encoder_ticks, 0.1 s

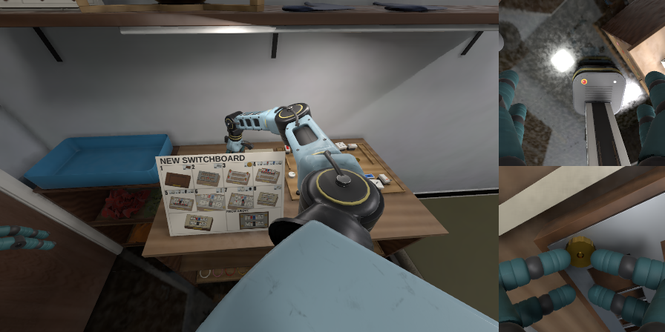R joints 81 60 -108 53 -76 62 68, 519 -526 42, 8 2 -100, -22 98 0, 14, tips 18 -16 107, 19 14 106, -19 13 107, -19 -13 107. L joints 117 30 -115 84 -65 83 -42, 523 143 271, 0 0 -100, 0 -100 0, 112, tips 19 66 131, 19 -66 131, -19 -66 131, -19 66 131. Torso joints 704. Base. Head -54 46. Camera 100 -65 626, 40 -57 -72, -81 -58 0
2967,2733,820,2655,1186,2755,2819,14,18,-16,107,19,14,106,-19,13,107,-19,-13,107,3385,2386,743,3006,1305,2992,1567,112,19,66,131,19,-66,131,-19,-66,131,-19,66,131,704,0,0,2048,1429,2569

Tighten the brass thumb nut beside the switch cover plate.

2972,2729,796,2653,1191,2734,2919,13,18,-16,108,19,14,107,-19,13,107,-19,-14,108,3383,2384,742,3004,1305,2992,1567,112,19,66,131,19,-66,131,-19,-66,131,-19,66,131,705,0,0,2048,1431,2569
